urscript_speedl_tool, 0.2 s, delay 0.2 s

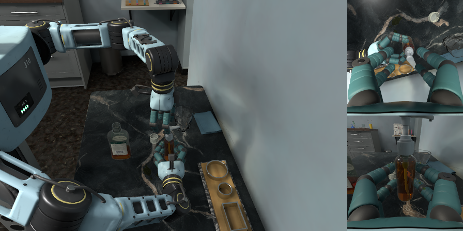R 2 616 539, -8 4 100, 100 -3 8, 29, tips 19 -22 130, 19 24 131, -19 23 131, -19 -22 130. L -16 496 535, 3 100 2, 20 -2 98, 40, tips 18 28 131, 19 -28 131, -19 -28 131, -19 28 131. Base. Camera 717, 2 65 76, 100 -3 0

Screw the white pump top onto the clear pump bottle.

speedl(in_tool([0.000, 0.000, 0.000, 0.00, 0.00, 0.00]), a=5) # right
rq_move(222) # right
set_thumb([0.000, 0.000, 0.000]) # right
set_index([0.000, 0.000, 0.000]) # right
set_middle([0.000, 0.000, 0.000]) # right
set_ring([0.000, 0.000, 0.000]) # right
speedl(in_tool([0.001, 0.006, 0.004, -0.04, -0.04, -2.14]), a=5) # left
rq_move(163) # left
set_thumb([0.000, 0.000, 0.000]) # left
set_index([0.000, 0.000, 0.000]) # left
set_middle([0.000, 0.000, 0.000]) # left
set_ring([0.000, 0.000, 0.000]) # left
set_base([0.000, 0.000, 0.00])
